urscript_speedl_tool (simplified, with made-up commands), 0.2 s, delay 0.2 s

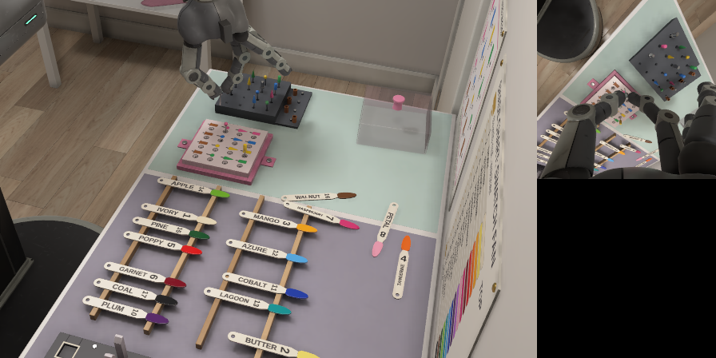R -70 638 933, 8 100 4, 88 -8 48, 2, tips 0 -14 177, 30 116 163, 0 12 179, -30 116 163. Base. Camera 739, 2 68 73, 100 -3 0

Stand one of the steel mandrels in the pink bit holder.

speedl(in_tool([-0.009, -0.024, 0.064, 0.00, 0.00, 0.00]), a=5)
rq_move(255)
set_thumb([0.000, 0.000, 0.000])
set_index([0.000, 0.000, 0.000])
set_middle([0.000, 0.000, 0.000])
set_ring([0.000, 0.000, 0.000])
set_base([0.000, 0.000, 0.00])
